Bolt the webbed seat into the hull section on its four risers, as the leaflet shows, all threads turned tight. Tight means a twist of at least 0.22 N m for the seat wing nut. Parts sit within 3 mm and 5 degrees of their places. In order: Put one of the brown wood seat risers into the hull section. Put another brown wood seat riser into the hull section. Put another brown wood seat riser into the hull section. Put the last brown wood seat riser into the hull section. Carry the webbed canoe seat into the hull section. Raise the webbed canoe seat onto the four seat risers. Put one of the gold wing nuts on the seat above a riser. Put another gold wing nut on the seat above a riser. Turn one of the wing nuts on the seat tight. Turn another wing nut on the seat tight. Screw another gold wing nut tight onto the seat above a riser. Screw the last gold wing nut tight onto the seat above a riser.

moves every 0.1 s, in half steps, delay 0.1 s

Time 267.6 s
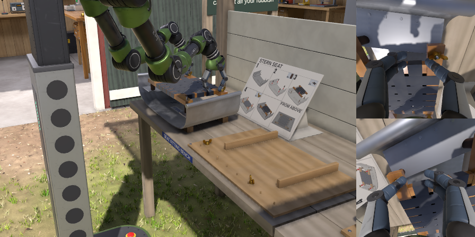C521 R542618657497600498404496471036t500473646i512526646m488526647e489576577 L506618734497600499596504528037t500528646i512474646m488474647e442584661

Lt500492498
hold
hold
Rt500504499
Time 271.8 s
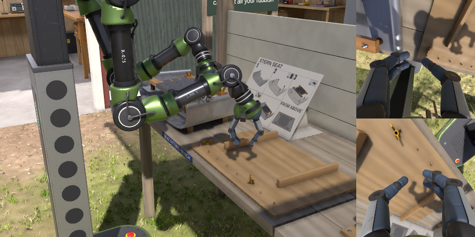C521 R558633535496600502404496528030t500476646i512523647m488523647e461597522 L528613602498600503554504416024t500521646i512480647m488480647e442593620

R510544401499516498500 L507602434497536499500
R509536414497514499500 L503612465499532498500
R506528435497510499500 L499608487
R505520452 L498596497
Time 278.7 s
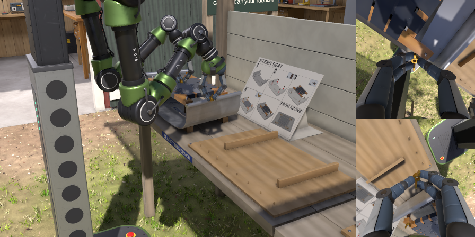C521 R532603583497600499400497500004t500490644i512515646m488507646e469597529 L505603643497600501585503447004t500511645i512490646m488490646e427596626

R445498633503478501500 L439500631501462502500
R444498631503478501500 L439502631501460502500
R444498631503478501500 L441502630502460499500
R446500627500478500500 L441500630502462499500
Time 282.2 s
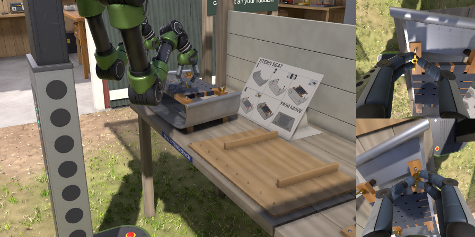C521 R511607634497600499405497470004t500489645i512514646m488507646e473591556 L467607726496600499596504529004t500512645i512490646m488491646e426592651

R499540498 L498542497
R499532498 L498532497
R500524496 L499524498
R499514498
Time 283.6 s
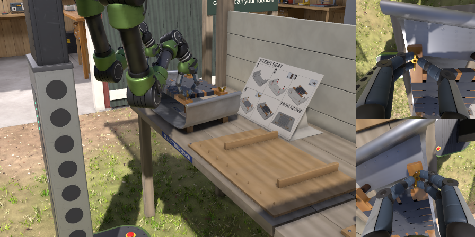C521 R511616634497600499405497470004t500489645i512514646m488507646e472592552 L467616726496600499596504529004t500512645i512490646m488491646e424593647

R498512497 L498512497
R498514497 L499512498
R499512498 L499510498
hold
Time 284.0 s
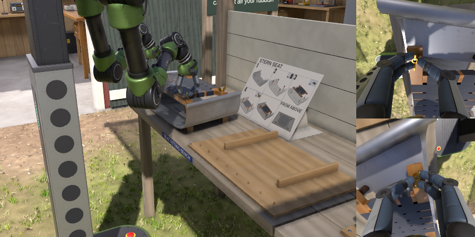C521 R511618634497600499405497470004t500489645i512514646m488507646e472592552 L467618726496600499596504529004t500512645i512490646m488491646e424594646

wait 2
R498500497 L498498497t500490496i500510496m500508497
R497500495t500502499i500498499m500497499 L497498495t500495498i500505498m500504499
R494500490t500499500i500501500m500501500 L495496492t500501500i500499500m500499500
R491498487t500498500i500502500m500502500 L491496489t500502500i500498500m500498500
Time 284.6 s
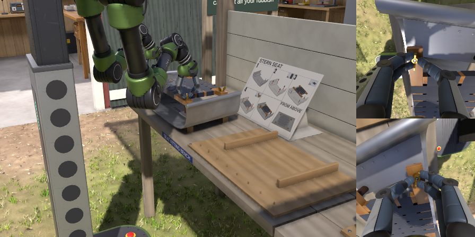C521 R511619634497600499405497470005t500488645i512514646m488507646e472592551 L467619726497600499596504529005t500513645i512490646m488490646e424594646

R489498483t500498500i500504500m500504500 L489496486t500502500i500497500m500497500
R486496483t500497499i500505500m500505500 L486496485t500503500i500496500m500495500
R486496483t500492500i500510501m500515501 L486494485t500508499i500490500m500490500
R486496483t500489500i500510501m500516501 L486494485t500512499i500487500m500487500
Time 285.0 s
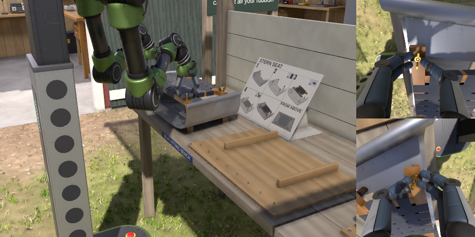C521 R510618632497600499405497470016t500481645i512519646m488511646e471593550 L466618724497600499596504529015t500519646i512486646m488487646e423594644

R489498479t500490499i500506500 L488496481t500511498
R490500473t500492499i500502500 L489500476t500506499
R482500469t500499500 L483500470t500500501m500497500
R471500469t500502501 L471500469t500497501
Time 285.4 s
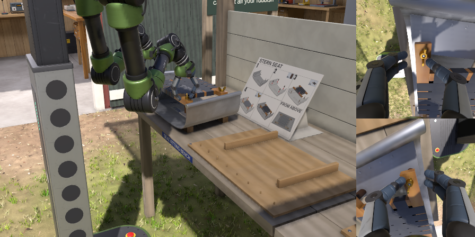C521 R508618629497600499405497470039t500470645i512526646m488525647e470594547 L464618721497600499596504529038t500530644i512475646m488475646e422595642

R456498483 L456498483
R446498501 L446498501
R453498527t500504499 L454498529t500496499
R470500550 L472498549t500495499
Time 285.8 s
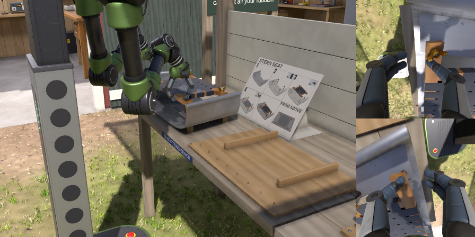C521 R501618626497600499405497470039t500470646i512526646m488526647e468595544 L457618719497600499596504529038t500530646i512474646m488474646e420596638

R502500556t500505499 L502498556t500495499
R530498550 L530500550
R552500526 L551500527
R561500499t500498501 L560500497t500502501
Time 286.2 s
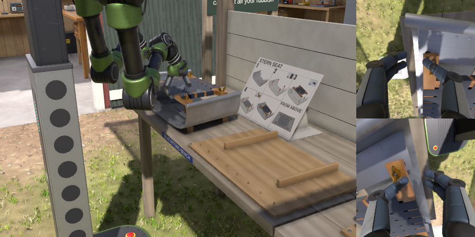C521 R501618635497600499405497470031t500477644i512526646m488526647e469593550 L457618727497600499596504529031t500522644i512474646m488474646e421594645

R550500466t500496501 L550498466t500504501
R530498443t500495501 L530496443t500505501
R497498436t500495501 L495496437t500505501
R469498444 L468496442
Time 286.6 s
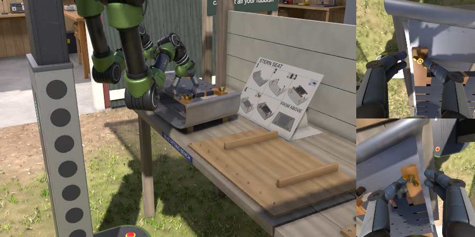C521 R509618631497600499405497470036t500473645i512526646m488526647e471593549 L465618724496600499596504529035t500526645i512474646m488474646e423594644

R447498470 L446498471499500498500t500501501
R441498500 L439498501
R451500531t500503499 L451500531t500497500
R471500552t500504499 L473500551
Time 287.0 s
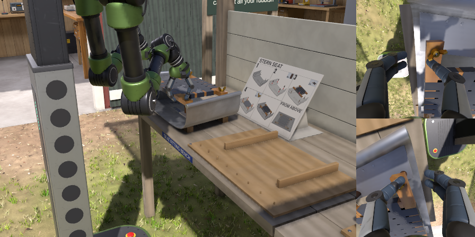C521 R501618626497600499405497470040t500469646i512526646m488526647e468595543 L457618719497600499596503529040t500532647i512474646m488474646e420596638

R503500557t500505499 L505500556t500495499
R530498550 L530498550t500496499
R551498527t500501500 L551498527t500499499
R560500497 L560498497
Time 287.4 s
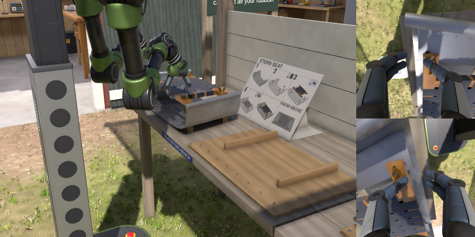C521 R501618635497600499405497470032t500477645i512526646m488526647e469593550 L457618727497600498596503529032t500524645i512474646m488474646e421594645

R551500465t500497501 L550498466
R530500443t500496501 L530496443t500504501
R498498437t500496501 L495496437t500504501
R469498444t500497500 L468498442t500504501
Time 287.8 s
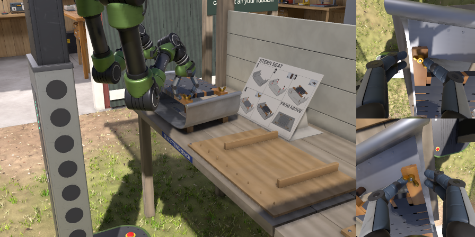C521 R509618631497600499405497470035t500473646i512526646m488526647e471593549 L465618724497600499595503530035t500526645i512474646m488474646e423594644

R447498470t500499500 L446498471
R440498498 L439498501t500499500
R451498531t500503499 L451500531
R471500552 L471500552t500496499
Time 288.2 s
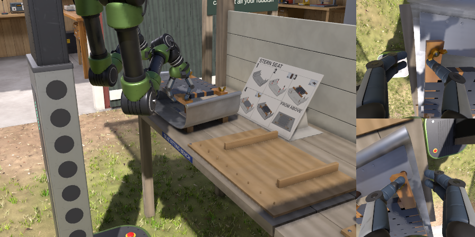C521 R501618626497600499405497470040t500469646i512526646m488526647e468595543 L457618719497600499596503529040t500531646i512474646m488474646e420596638

R503500557t500504499 L505500556t500495499
R530498550t500504500 L530498550t500496499
R551498527 L552498526t500499500
R560500497 L560498497
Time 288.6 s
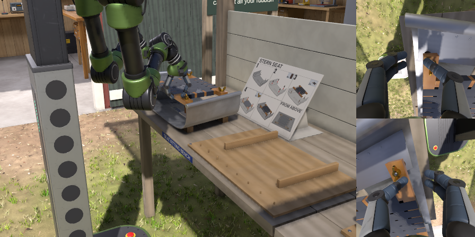C521 R501618635497600499405497470032t500476645i512526646m488526647e469593550 L457618728497600498596503529032t500524645i512474646m488474646e421594645

R550500466t500496501 L548498464t500503501
R530500443t500495501 L527498442t500504501
R497498436t500495501 L495496437t500505501
R469498444 L469496444
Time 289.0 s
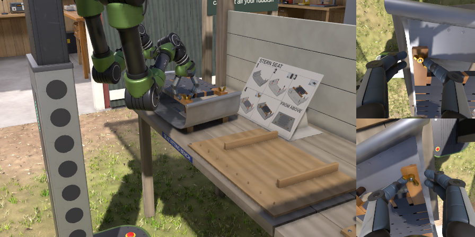C521 R509618631497600499405497470036t500473646i512526646m488526647e471593549 L464618724497600499595503530035t500526645i512474646m488474646e423594644

R447498470 L446498471
R441498500 L439498501
R451500531t500503499 L451500531t500497500
R471500552t500504499 L471500552
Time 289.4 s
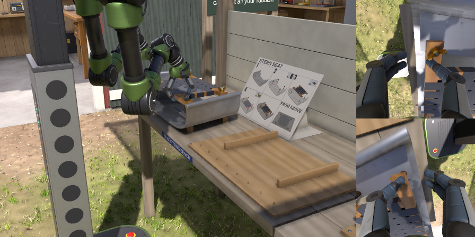C521 R501618626497600499405497470040t500469646i512526646m488526647e468595543 L457618719497600499596503529039t500531646i512474646m488474646e420596638

R502500556t500504499 L505500556t500496499
R530498550t500504499 L530498550t500497499
R549498525t500501500 L551498524
R558500498t500498501 L557498497
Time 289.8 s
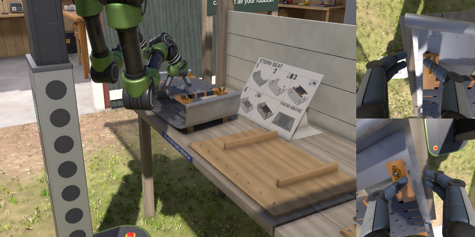C521 R501618635497600499405497470032t500476644i512526646m488526647e469593550 L457618728497600498596503529033t500524645i512474646m488474646e421594645

R547500470 L546498468t500503501
R528500454t500495501 L526498452t500504501
R505498452 L505496452t500504501
R491498460t500496501 L491498460t500504501
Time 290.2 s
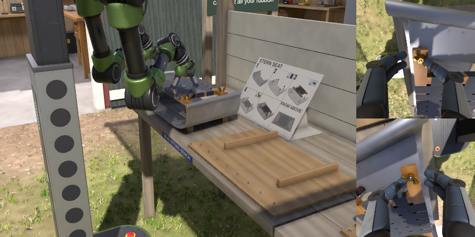C521 R508618632497600499405497470035t500473645i512526646m488526647e471593550 L464618724497600499595503530035t500526645i512474646m488474646e423594645

R488498474 L487498475
hold
Rt500502499 Lt500498499
Rt500503499 Lt500496499
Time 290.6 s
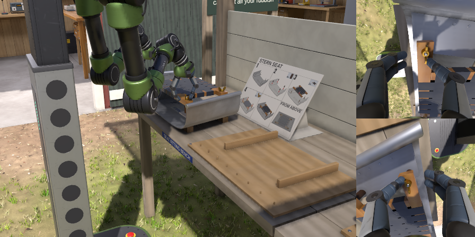C521 R507618628497600499405497470040t500469646i512526646m488526647e470594546 L463618721497600499596503529039t500531646i512474646m488474646e422595641

Rt500504499
Rt500505499 Lt500495499
R495498492 L495498492
R491498487t500505499 L491498487t500495499
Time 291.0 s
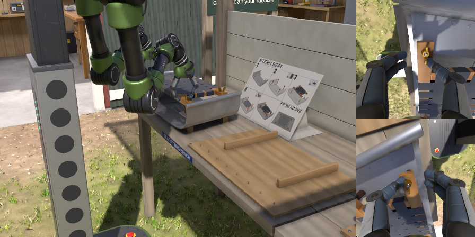C521 R507618628497600499405497470038t500471646i512526646m488526647e470594546 L463618721497600499596503529038t500530646i512474646m488474646e422595641

R485498484 L486498483t500494499
R480498484t500505499 L479498482
R476498489 L475498487
R475498495 L472498494t500494499
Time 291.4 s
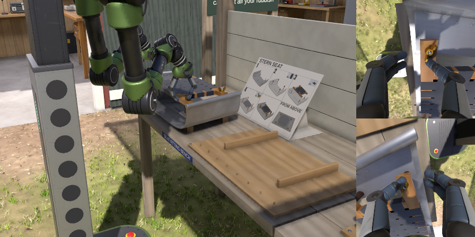C521 R505618626497600499405497470037t500472645i512526646m488526647e469595544 L461618719497600499596503529038t500529646i512474646m488474646e421596639

R475500502 L472498501t500493499
R474500507 L471498507
R476498511 L471498511t500491499
R478498514 L475498516
